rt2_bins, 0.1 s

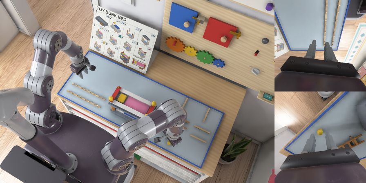R 313 -343 764, -1 1 -100, 49 87 1, 36. L 399 248 869, 0 0 -100, -98 18 0, 30. Base. Camera -105 -379 2188, 38 21 -90, 47 -88 -1

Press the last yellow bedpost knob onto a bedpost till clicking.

0 128 128 128 128 128 128 158 128 128 128 128 128 128 175 128 128 128
